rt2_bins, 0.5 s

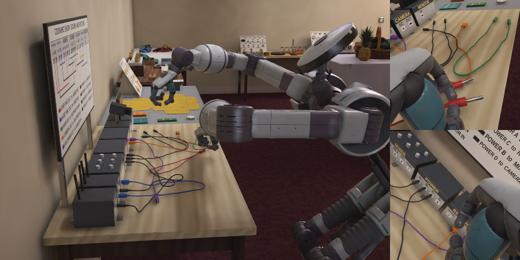R 780 -385 228, 0 -1 -100, 93 37 0, 4, tips 24 41 133, 26 76 135, 9 55 93. L 568 -273 42, -26 -23 -94, -65 76 -1, 1, tips 24 -41 133, 27 -69 135, 9 -55 79. Base. Camera 791 1507 702, -8 -95 -30, -100 9 0

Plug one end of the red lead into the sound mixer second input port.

0 128 128 128 128 128 128 246 128 128 128 128 128 128 128 128 128 155 155 166 121 123 184 255 129 126 128 128 129 128 128 128 128 128 128 128
